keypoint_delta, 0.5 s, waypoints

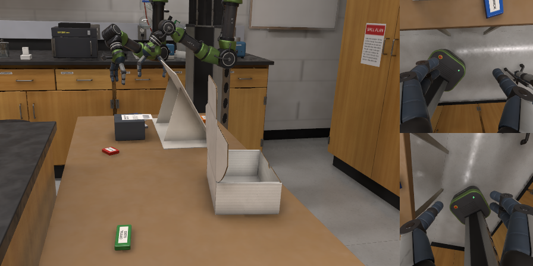R -396 333 1967, 0 100 -1, -57 1 82, 87, tips 0 -53 145, 12 51 147, -12 51 146. L -225 290 1922, 1 98 -18, -100 0 -9, 100, tips 0 59 146, 12 -58 146, -12 -58 147. Base. Camera 464, 1 29 96, 100 -3 0

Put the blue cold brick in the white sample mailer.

R505498500503499497498499505t500500500i500500500m500500500 L506499500499499501499499501t500500500i500500500m500500500 B526473541
